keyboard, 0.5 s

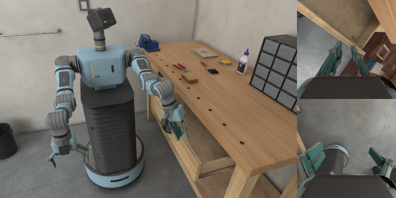R -326 670 543, 0 100 0, -96 0 -29, 120. L 148 590 628, 37 92 -11, 76 -37 -54, 27. Camera 1465, 0 54 84, 100 0 0

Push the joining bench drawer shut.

L> a28 f13 w13 i13 e10 l10
